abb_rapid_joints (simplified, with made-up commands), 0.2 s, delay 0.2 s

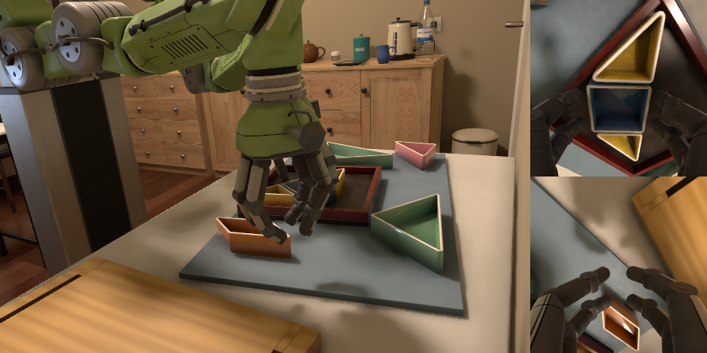R joints 6 25 60 15 136 124 -105, 629 -257 94, 0 0 -100, -57 -82 0, 18, tips 18 -17 146, 18 17 146, -18 17 146, -18 -16 146. L joints -31 20 40 49 119 138 121, 552 -38 59, 8 12 -99, -82 57 0, 77, tips 19 46 146, 18 -47 146, -18 -47 146, -18 47 146. Torso joints 632. Base. Camera 858 -658 318, -50 80 -33, 86 50 -9
T_ROB_R: MoveAbsJ [6.0,25.1,60.2,15.1,136.2,124.5,-104.9], v10, fine, tool0;
T_ROB_R: g_MoveTo 17.6;
T_ROB_R: Set_thumb [18.4,-16.9,146.5];
T_ROB_R: Set_index [18.4,16.7,146.1];
T_ROB_R: Set_middle [-18.4,16.8,146.3];
T_ROB_R: Set_ring [-18.4,-16.5,146.4];
T_ROB_L: MoveAbsJ [-30.6,19.8,39.8,49.1,118.7,137.7,121.0], v10, fine, tool0;
T_ROB_L: g_MoveTo 77.3;
T_ROB_L: Set_thumb [18.7,46.5,146.1];
T_ROB_L: Set_index [18.4,-46.8,146.3];
T_ROB_L: Set_middle [-18.4,-46.6,146.1];
T_ROB_L: Set_ring [-18.4,46.8,146.3];
Set_torso [632.0];
Set_base [0.0,0.0,0.0];

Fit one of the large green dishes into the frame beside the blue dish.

T_ROB_R: Set_thumb [18.4,-16.2,145.9];
T_ROB_R: Set_index [18.4,17.0,146.3];
T_ROB_R: Set_middle [-18.4,17.1,146.4];
T_ROB_R: Set_ring [-18.4,-16.9,146.5];
T_ROB_L: MoveAbsJ [-30.1,19.4,45.5,46.6,114.6,143.4,113.9], v150, fine, tool0;
T_ROB_L: g_MoveTo 63.9;
T_ROB_L: Set_thumb [18.7,37.5,146.1];
T_ROB_L: Set_index [18.4,-37.9,146.3];
T_ROB_L: Set_middle [-18.4,-37.7,146.1];
T_ROB_L: Set_ring [-18.4,37.9,146.3];
